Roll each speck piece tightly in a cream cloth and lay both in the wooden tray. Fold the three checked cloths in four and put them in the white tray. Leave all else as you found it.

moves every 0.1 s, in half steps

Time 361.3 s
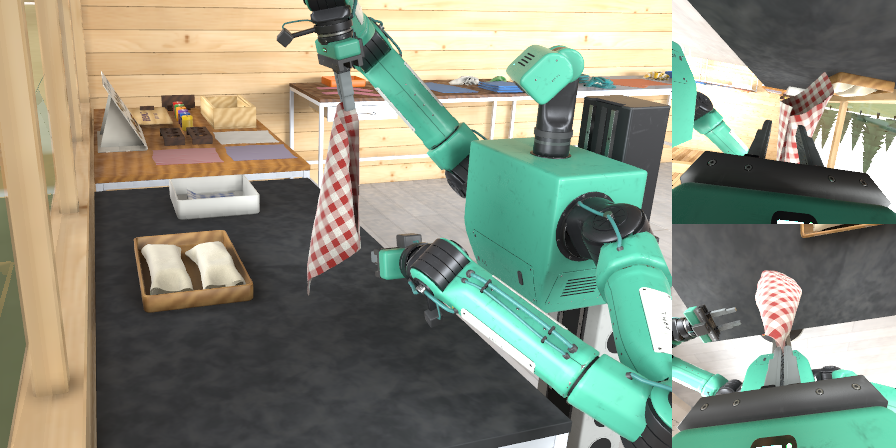C519 R508555571521597508465500594002e517532652 L526617538469528591405499468036e612632434

hold
hold
hold
hold
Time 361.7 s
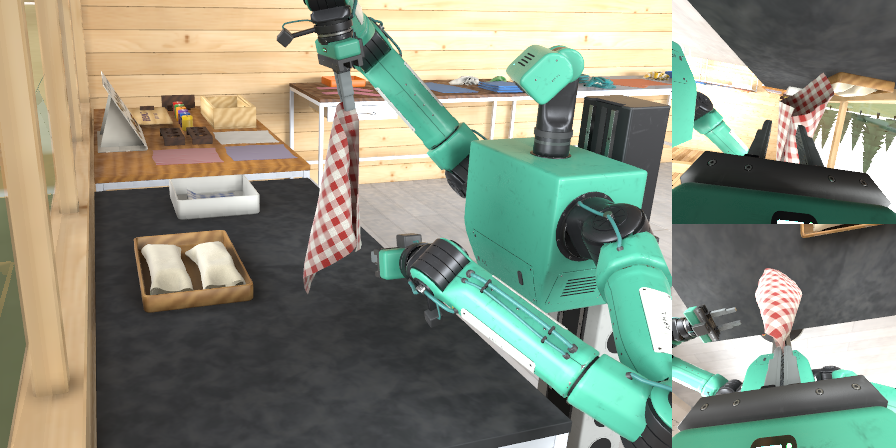C519 R508555571521597508465500594002e517532652 L526617538469528591405499468036e612632434

hold
hold
hold
hold
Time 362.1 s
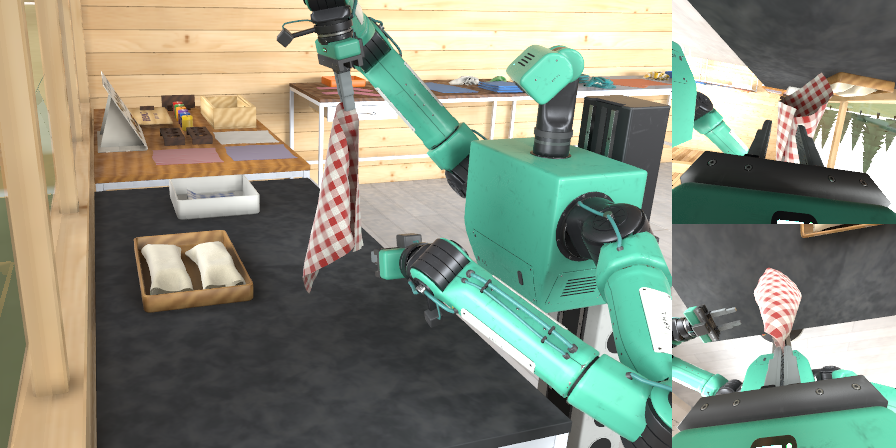C519 R508555571521597508465500594002e517532652 L526617538469528591405499468036e612632434

hold
hold
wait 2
R503500504498498499500
R501500503497496498500
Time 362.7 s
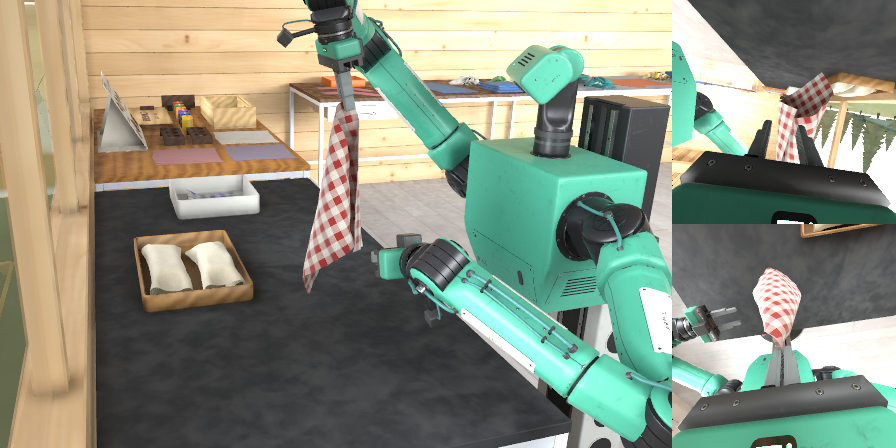C519 R508555571521597508464500593002e517532652 L526617538469528591405499468036e612632434

R500498504495494497500
R498498503491490495500
R498500503488486493500
R496500503485482494500
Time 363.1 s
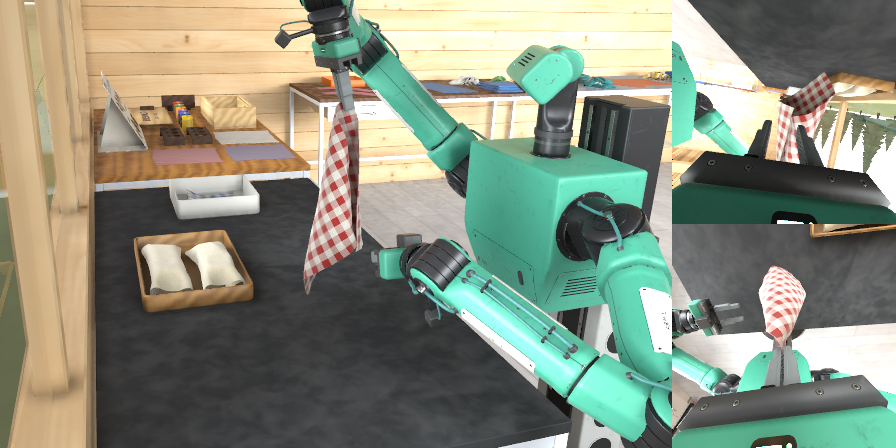C519 R508555571524597504458507591002e515534654 L526617538469528591405499468036e612632434

R496498503482480492500
R495498502480478491500
R495500502477476492500
R495500502477474492500
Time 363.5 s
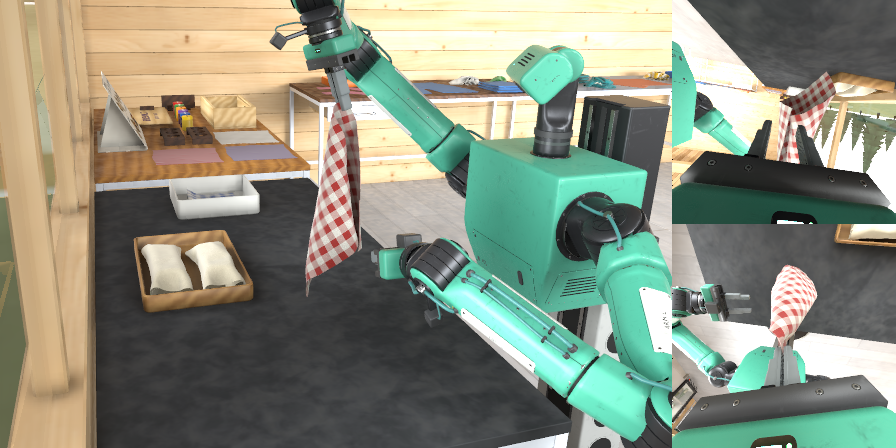C519 R506555571530595495446521581002e511539657 L526617538469528591405499468036e612632434

R495498502475474491500
R495498502474476493500
R494498503473478494500
R495498502475478495500
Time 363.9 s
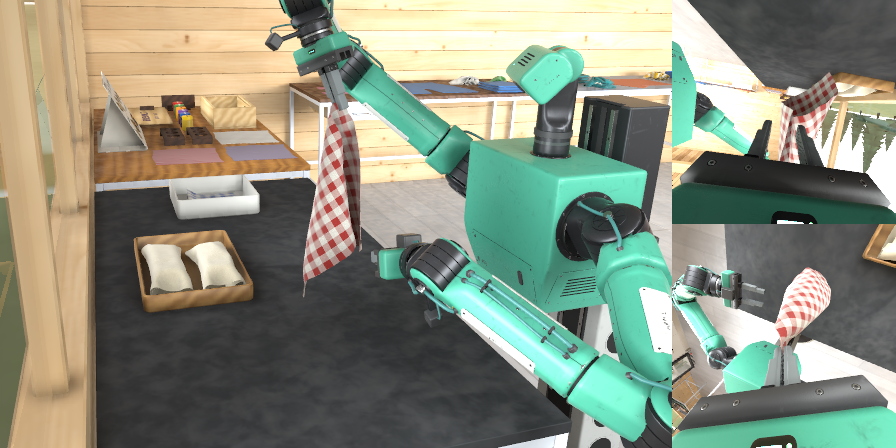C519 R505555571536592484434538565002e507545661 L526617538469528591405500468036e612632434

R496498503478478495500
R497498501481482496500
R497498501485486498500
R499498502488490498500
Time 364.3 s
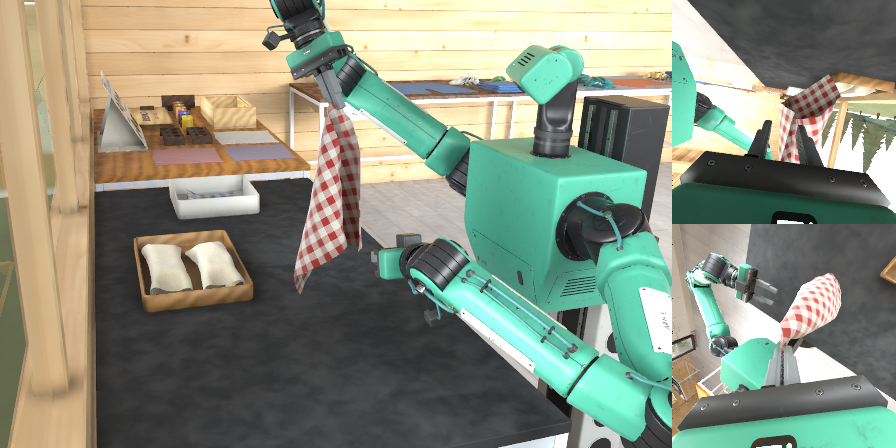C519 R503555571541588477427547550002e504549663 L526617538469528591405500468036e612632434

R501498503492492498500
R501500503494496499500e499502502
hold
hold
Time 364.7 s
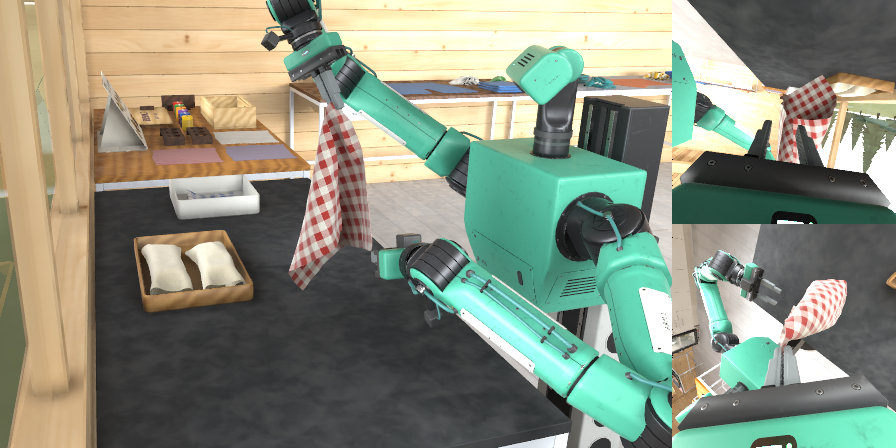C519 R503555571543587474426550545002e504550664 L526617538469528591405500468036e612632434

hold
hold
R501498503500498500500
hold
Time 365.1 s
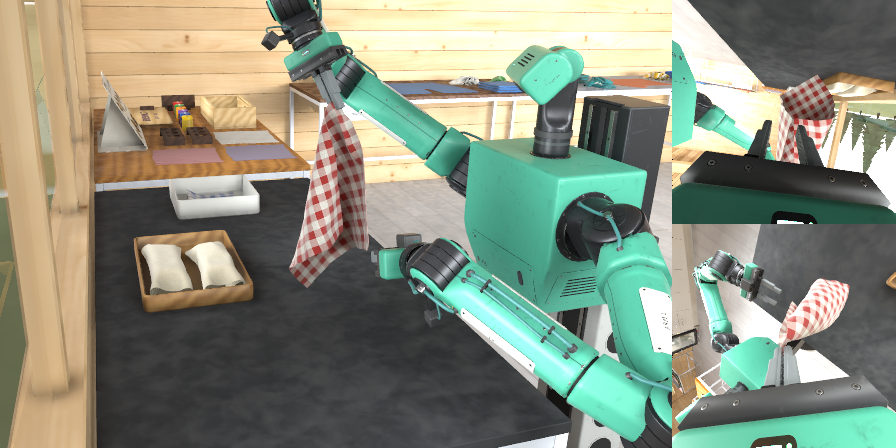C519 R503555571543587474426550545002e504550664 L526617538469528591405499468036e612632434

hold
hold
hold
hold
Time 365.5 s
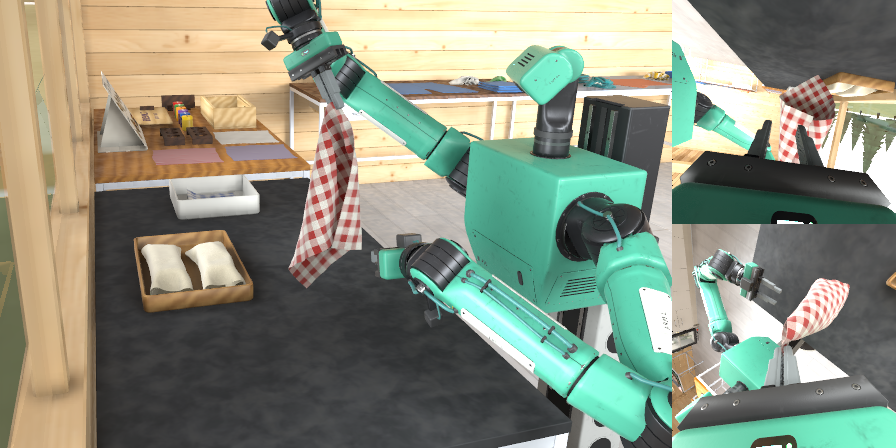C519 R503555571543587474426550545002e504550664 L526617538469528591405499468036e612632434

hold
hold
hold
hold
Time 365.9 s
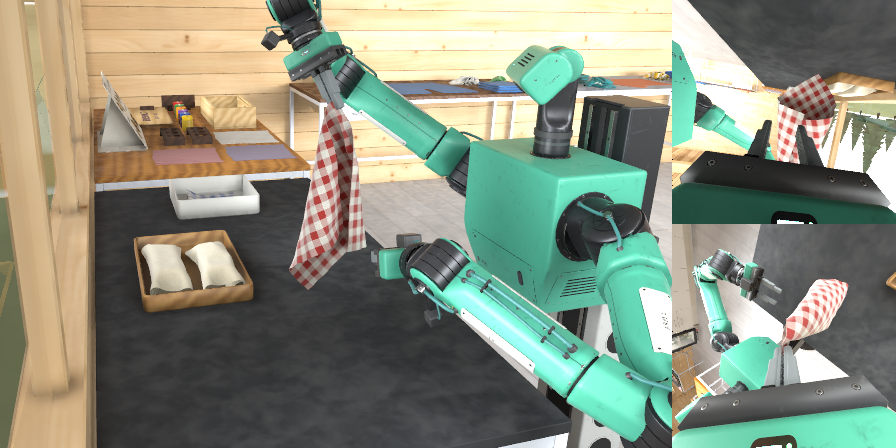C519 R503555571543587474426550545002e504550664 L526617538469528591405499468036e612632434

hold
hold
hold
hold
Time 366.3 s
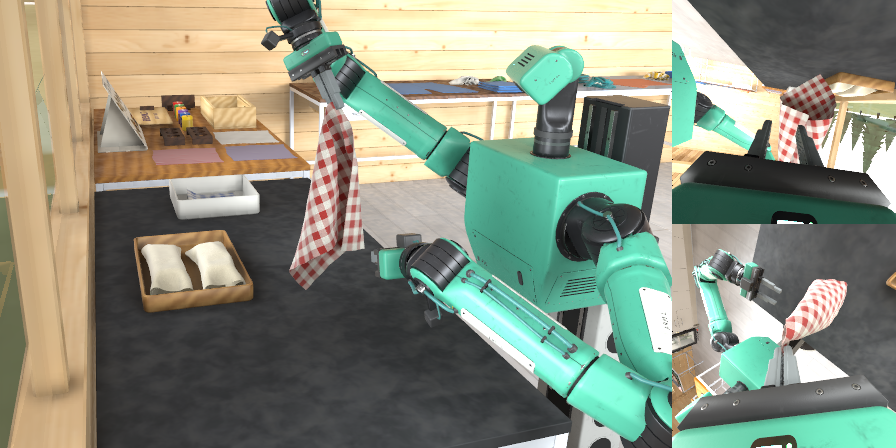C519 R503555571543587474426550545002e504550664 L526617538469528591405499468036e612632434

hold
hold
hold
hold
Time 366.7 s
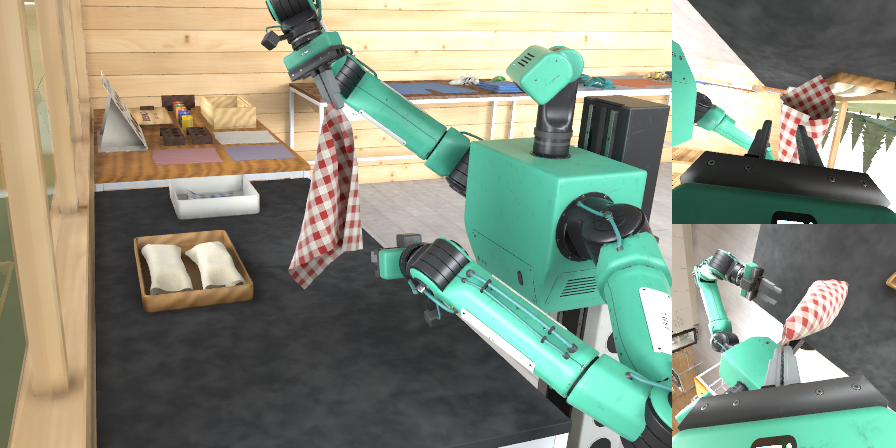C519 R503555571543587474426550545002e504550664 L526617538469528591405499468036e612632434

hold
hold
hold
hold
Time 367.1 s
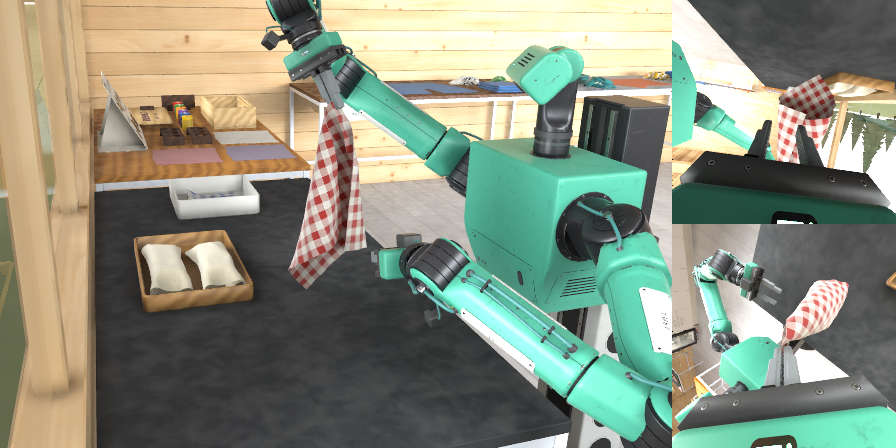C519 R503555571543587474426550545002e504550664 L526617538469528591405499468036e612632434

hold
hold
hold
hold
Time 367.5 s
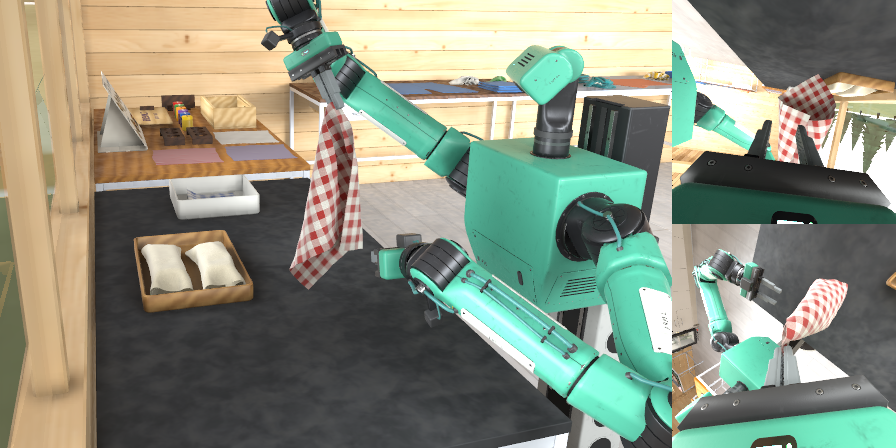C519 R503555571543587474426550545002e504550664 L526617538469528591405499468036e612632434

hold
hold
hold
hold
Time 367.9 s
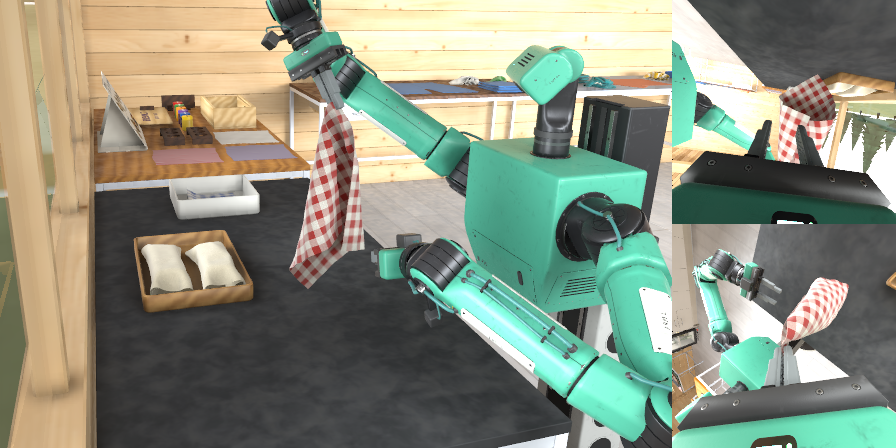C519 R503555571543587474426550545002e504550664 L526617538469528591405499468036e612632434

hold
hold
hold
hold
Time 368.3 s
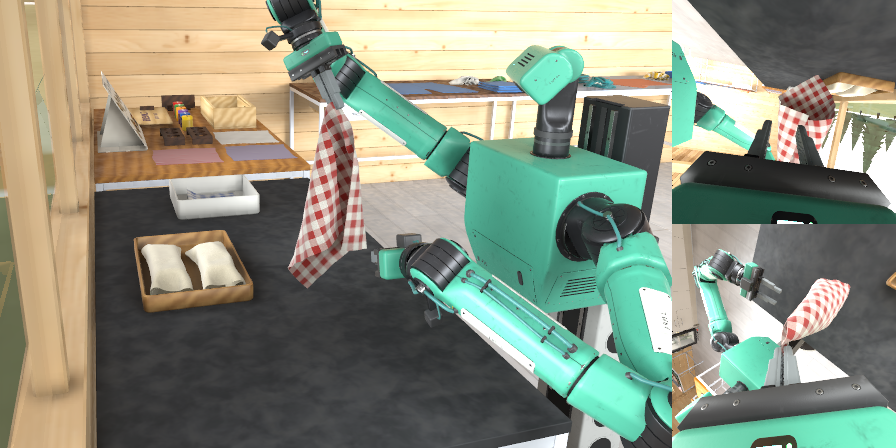C519 R503555571543587474426550545002e504550664 L526617538469528591405499468036e612632434

hold
hold
hold
hold
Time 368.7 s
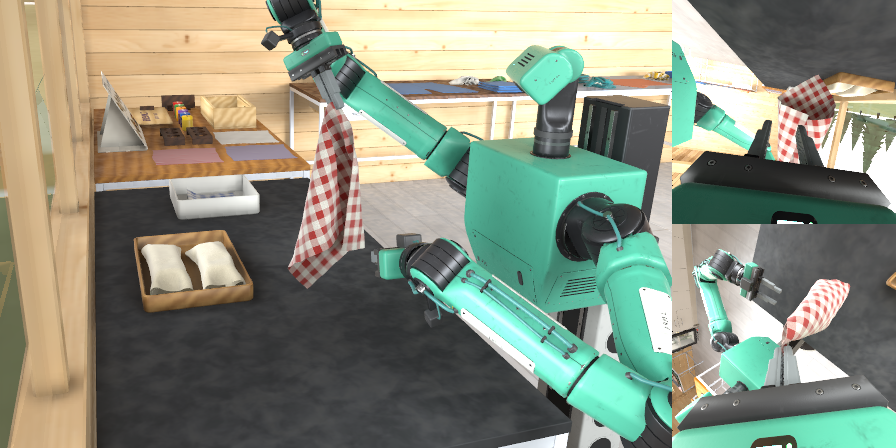C519 R503555571543587474426550545002e504550664 L526617538469528591405499468036e612632434

hold
hold
hold
hold
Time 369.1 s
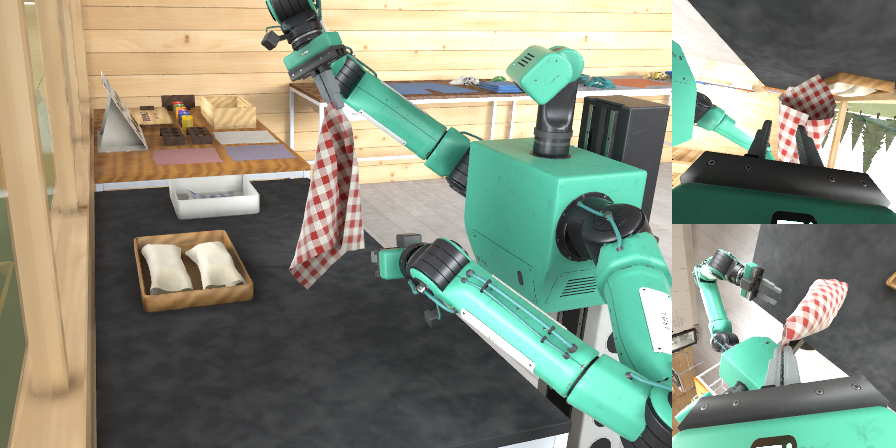C519 R503555571543587474426550545002e504550664 L526617538469528591405499468036e612632434

hold
hold
hold
hold
L497500501501504498500
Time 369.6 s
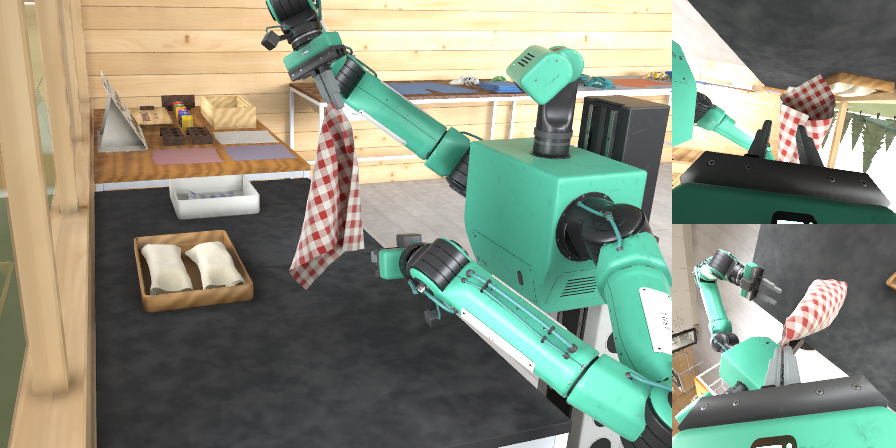C519 R503555571543587474426550545002e504550664 L526617538469528591405500468036e612632434

L489500499503510499496
L477500496502518501500
L468500496503528499500
L462498499506534501500e420528533
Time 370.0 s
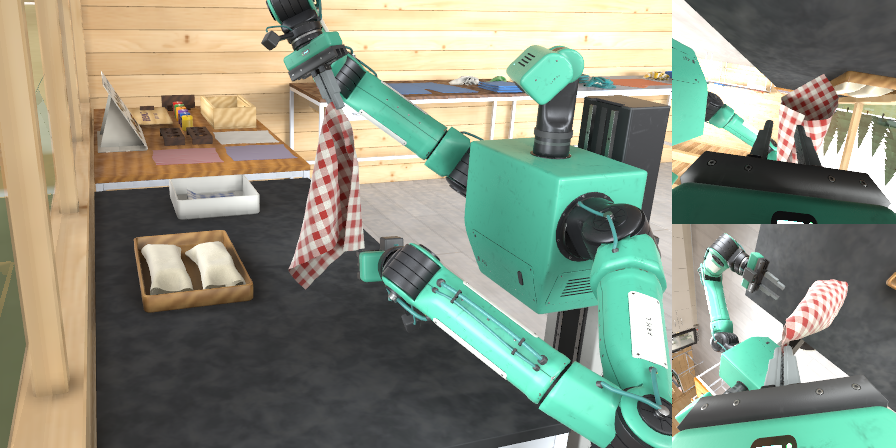C519 R503555571543587474426550545002e504550664 L520617536484526595401501483032e604636437

L461498501511536501496
L465498506512536502500
L469498510515536502500
R503498502 L470498520513534501500
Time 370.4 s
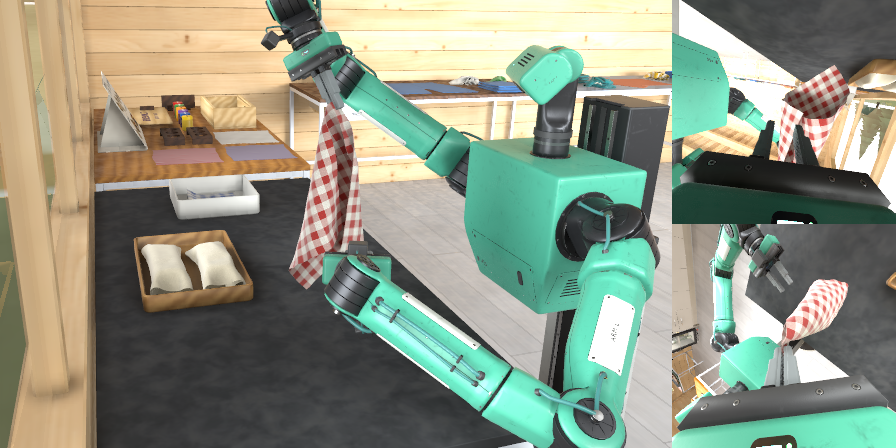C519 R503555571543587474426550545002e504550664 L513617537506518598400500506028e587642446

L470498529512534500497
L472498537509534500500e415504558
L475500541505532498500
L483500534504522497500
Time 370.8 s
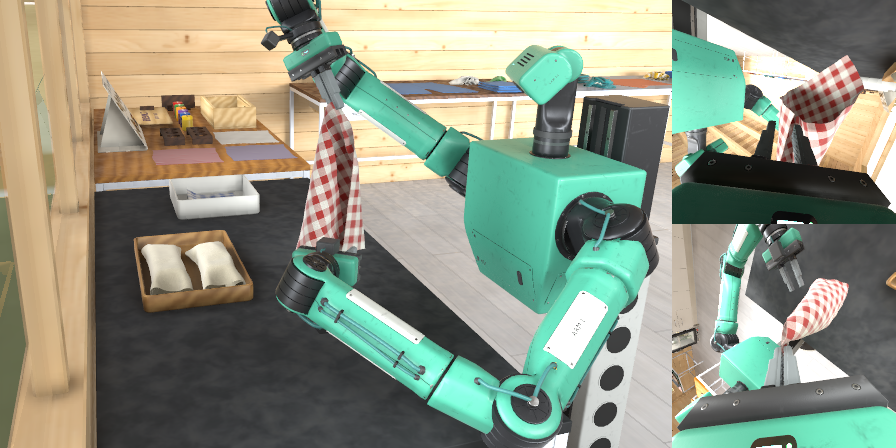C519 R503555571543587474426550545002e504550664 L507618545532510594405500533025e571644458

L492500523504514497500
hold
L501498503
hold
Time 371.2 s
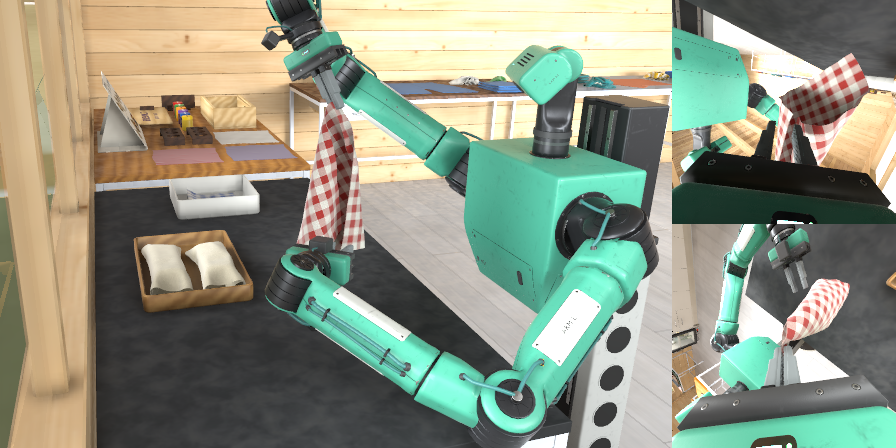C519 R503555571543587474426550545002e504550664 L506618547536509593407500536025e566645462

hold
hold
hold
hold
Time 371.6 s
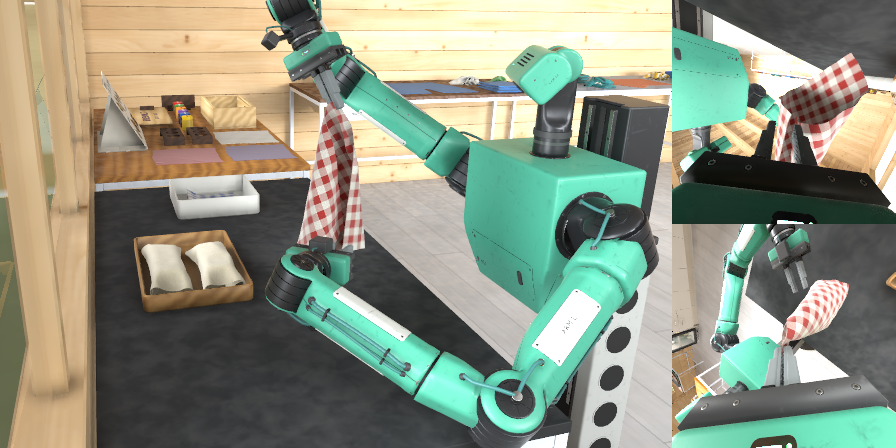C519 R503555571543587474426550545002e504550664 L506618547536509593407500536025e566645462

hold
hold
hold
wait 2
Le498476487
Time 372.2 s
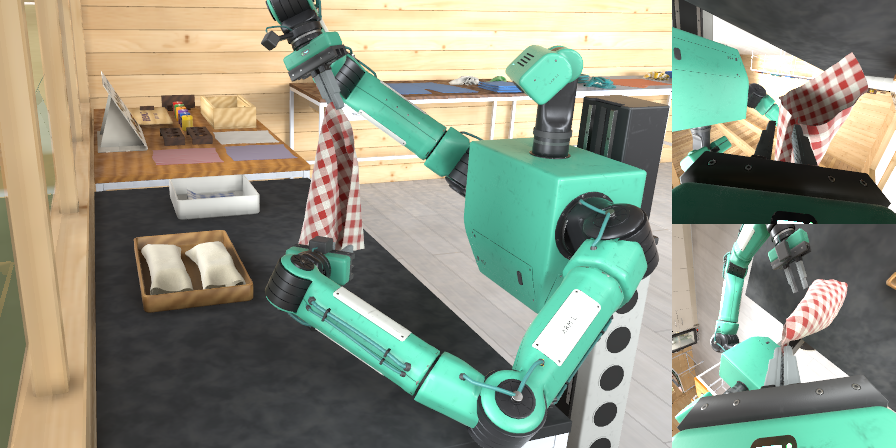C519 R503555571543587474426550545002e504550664 L506618547536509593407500536025e566645462

Le501452473
Le501440469
Le499438472
L502498501e500438475
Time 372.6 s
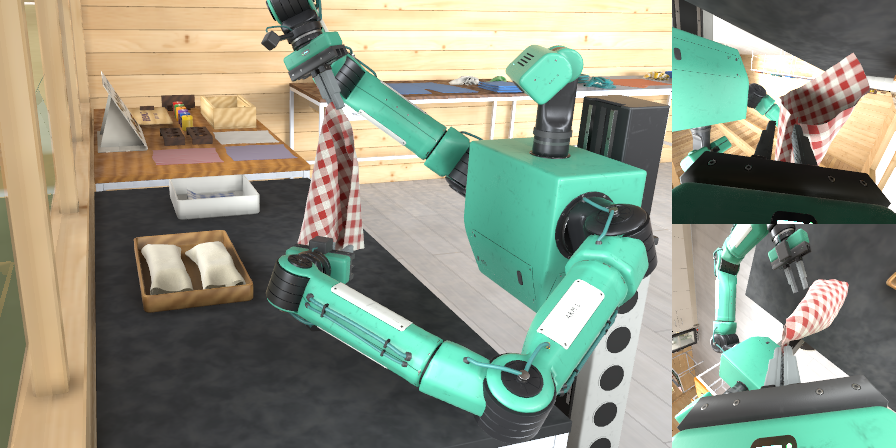C519 R503555571543587474426550545002e504550664 L506618547536509593407500536025e567634455

Le497438480
Le500446484
hold
hold
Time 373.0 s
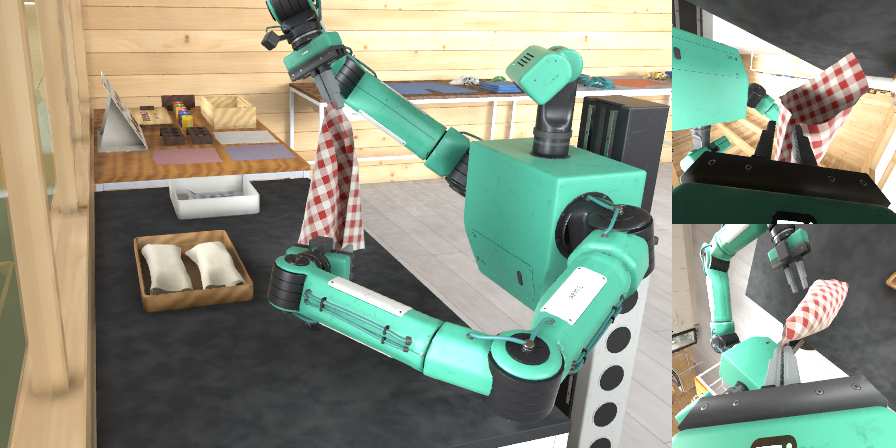C519 R503555571543587474426550545002e504550664 L506618547536509593407500536025e568623452

hold
hold
L503500504
L502500508e492514510
L506500515e491518511
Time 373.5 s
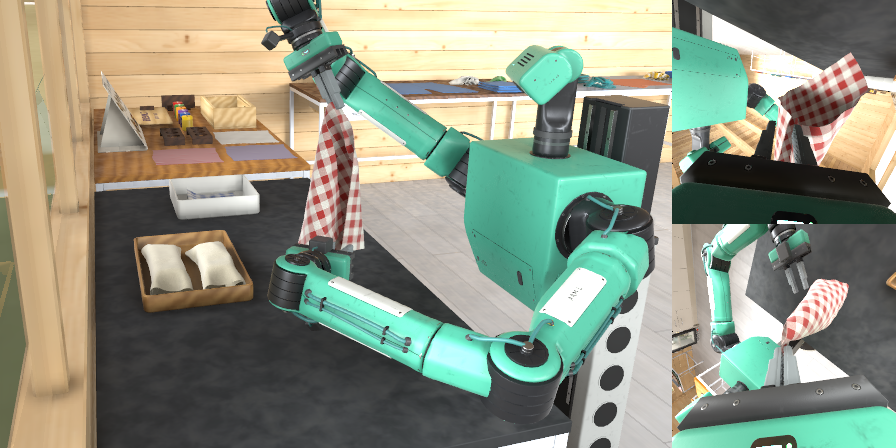C519 R503555571543587474426550545002e504550664 L506618548536509593407500536025e567624452

L507500520e493522512
L509500521e493522512
L508500523e493522512
L508500523e493520512
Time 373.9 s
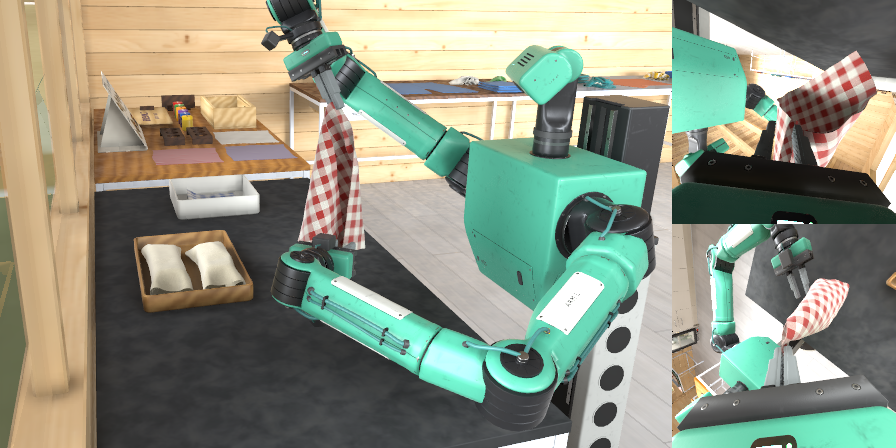C519 R503555571543587474426550545002e504550664 L507618552536509593407500536025e566628454

L511500522e493520512
L510500519e493518512
L507500516e496520511
L508500511e496522511
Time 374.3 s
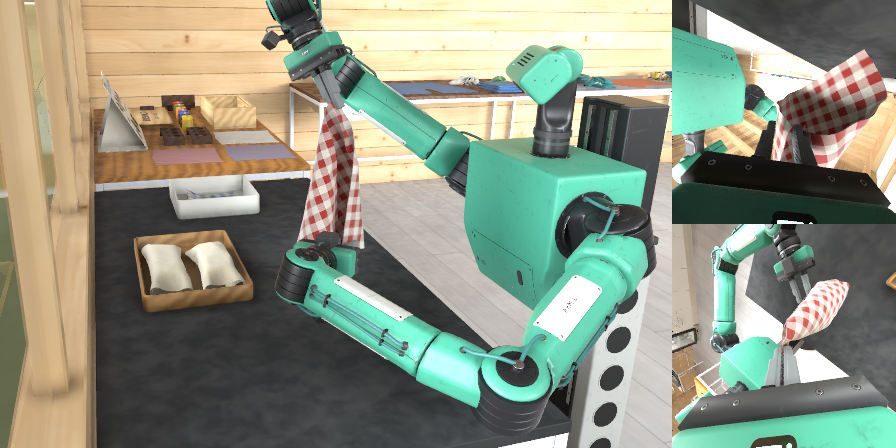C519 R503555571543587474426550545002e504550664 L508619556536509593407500536025e566632456

Le497520510
L505498503
hold
hold
hold
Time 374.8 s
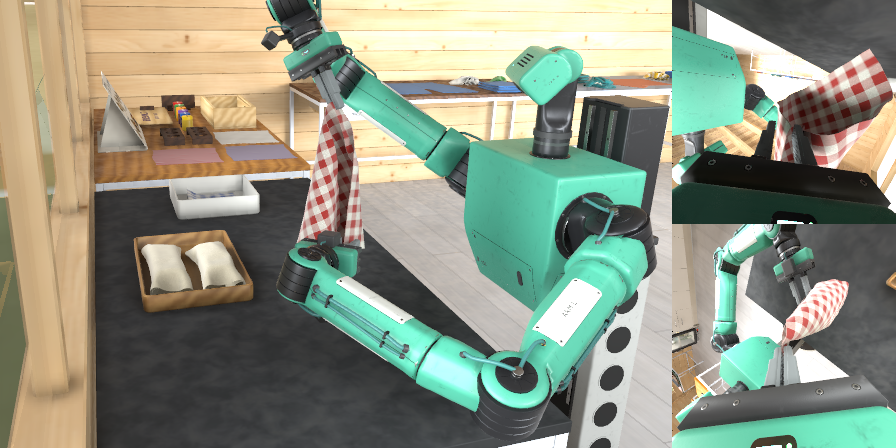C519 R503555571543587474426550545002e504550664 L509619556536509593407500536025e566635457

hold
hold
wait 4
L502498501500500500494
hold
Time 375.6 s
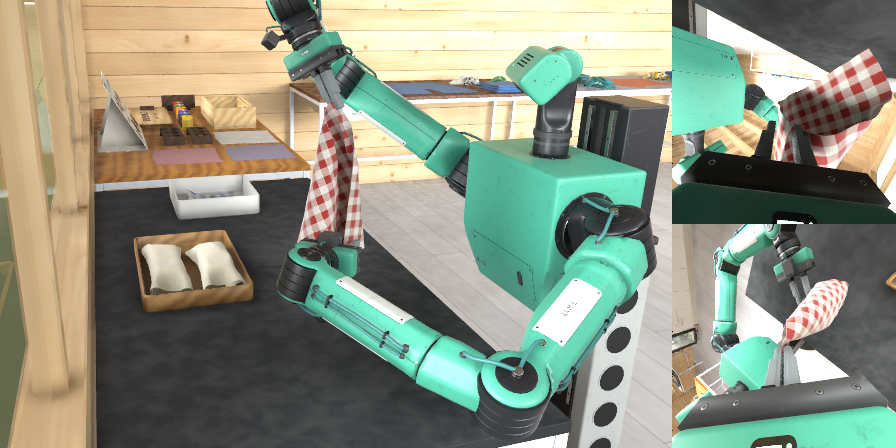C519 R503555571543587474426550545002e504550664 L509619556536509593407500536025e566635457

hold
hold
L502498501500500500494
hold
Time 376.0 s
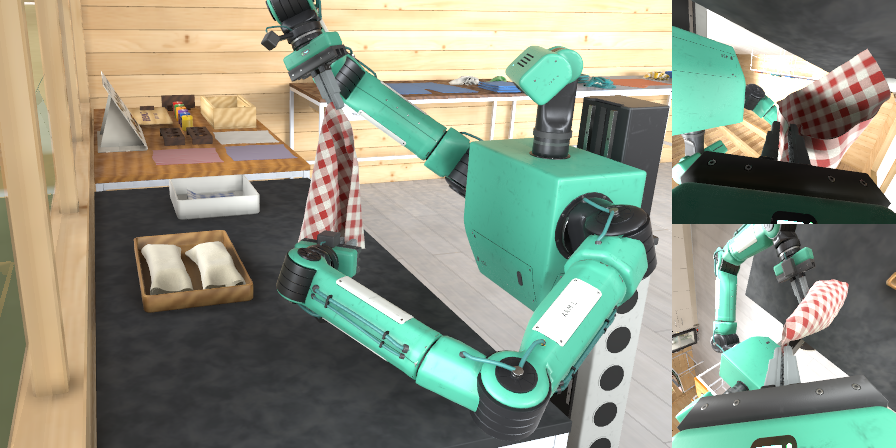C519 R503555571543587474426550545002e504550664 L509619556536509593407500536013e566635457

L502500501500500500495
hold
L502498501500500500495
hold
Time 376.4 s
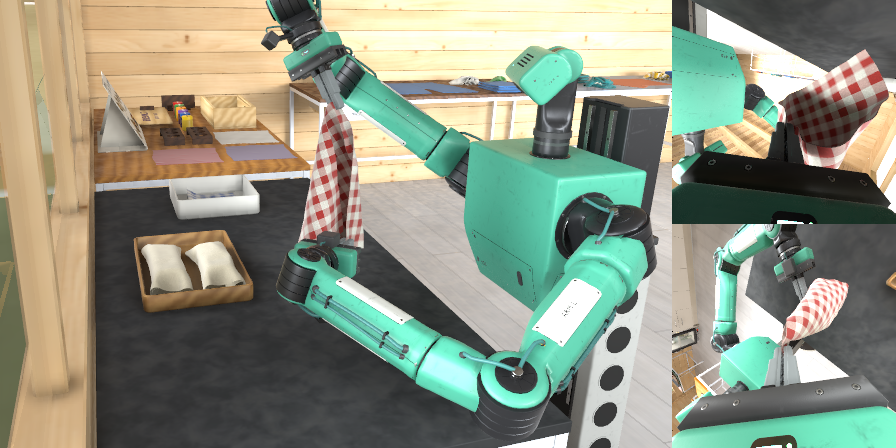C519 R503555571543587474426550545002e504550664 L509619556536509593407500536002e566635457

hold
hold
hold
hold
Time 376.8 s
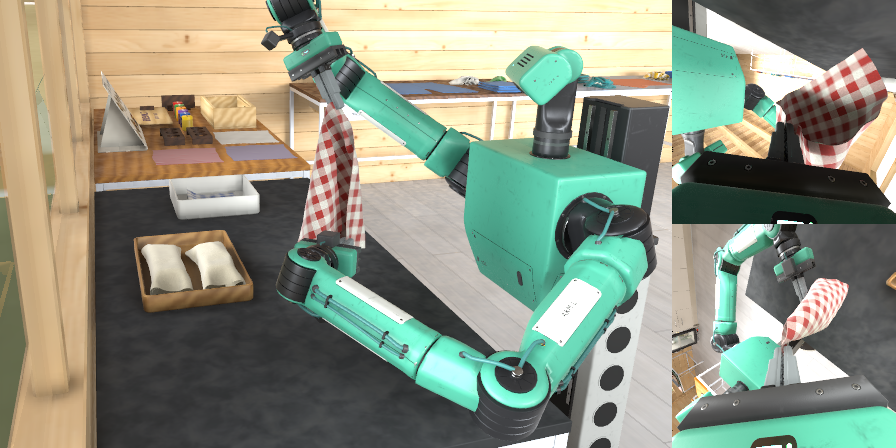C519 R503555571543587474426550545002e504550664 L509619556536508593407500536002e566635457

R503498502498504499500 L506498497497500501500e502502501
R508498502499510497500 L510496490493500501500e503502499
R511498504498518495500 L518490480486498501500e510498490
R514498503499526493500 L525486471481498501500
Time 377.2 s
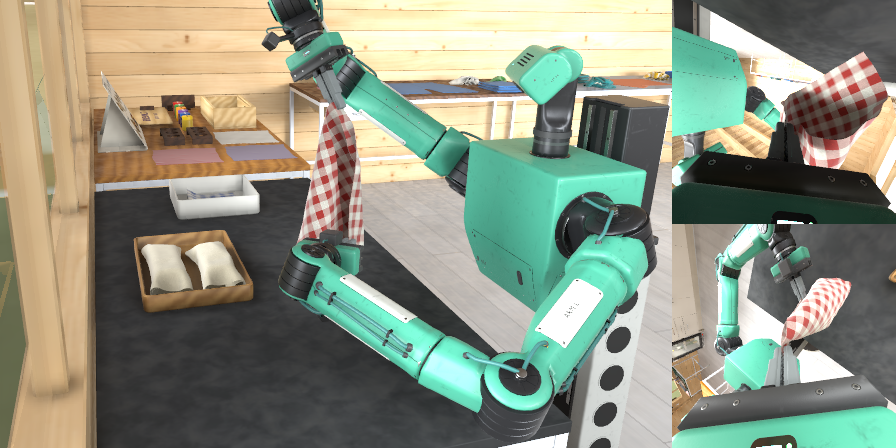C519 R504555571543586471430552550002e504550666 L510618554535513593406502535002e567635456

R517498507500532488500 L531484465477496501500
R519498506499536486500 L532482463474496502500
R518498505497536485500 L532480463472494501500
R518498505498536483500 L532478463472494501500
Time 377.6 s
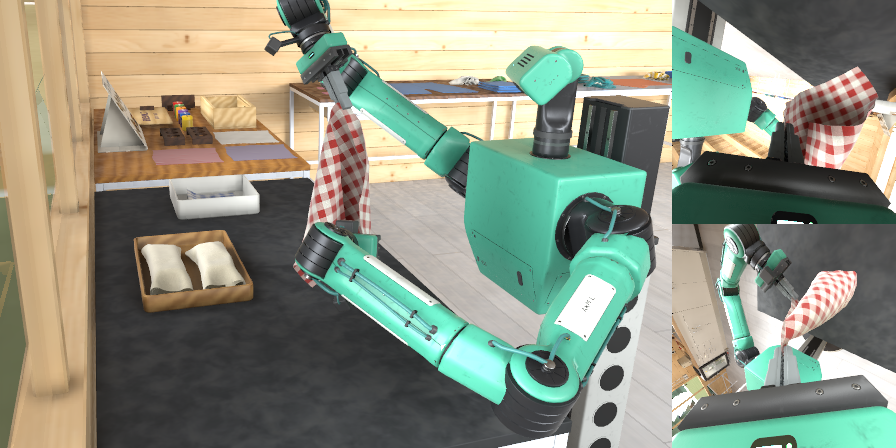C519 R507555572542581460449558564002e506551674 L517614547532530590405507531002e573627449

R518498505498534483500 L531478465474494502500
R518500505499534481500 L531478465474494502500e526448473
R518502505499534481500 L530476466474492502500
R519502506498534478500 L530474466474492502500
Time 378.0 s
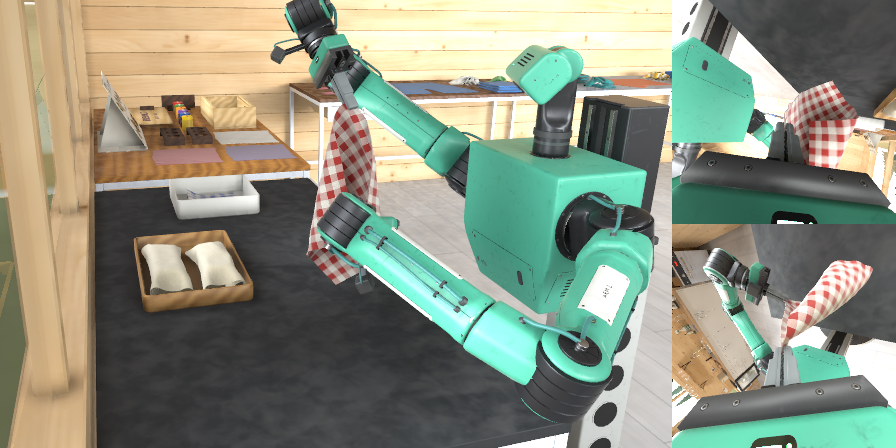C519 R510555573541576449475563573002e509552683 L523610539527547584404511525002e579616443

R518504508498532478500 L530474466474492502500
R517504507498532478500e516506537 L529474468473492503500
R518504505497530476500 L528474470473490503500
R518504505497530476500 L530474471476490503500
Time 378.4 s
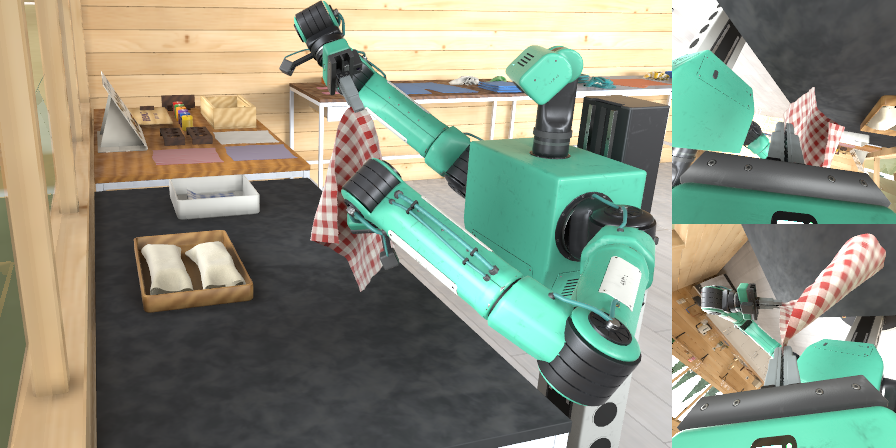C519 R514556574540568439503566575002e512554691 L528605532521562575402513516002e584607439

R517508507498528474500 L529474473476490503500
R518510505498528474500 L528474474475490504500
R518512505497528473500 L527474476475488504500e523454492
R519512506497528473500 L527476476476488505500
